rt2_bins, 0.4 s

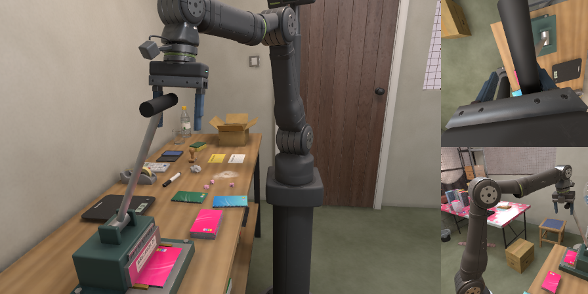R 550 -262 1210, 15 -9 -98, 0 -100 9, 74. Camera 1073 -52 1333, -93 -22 -31, -21 98 -6

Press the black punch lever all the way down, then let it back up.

0 127 184 82 172 152 132 83
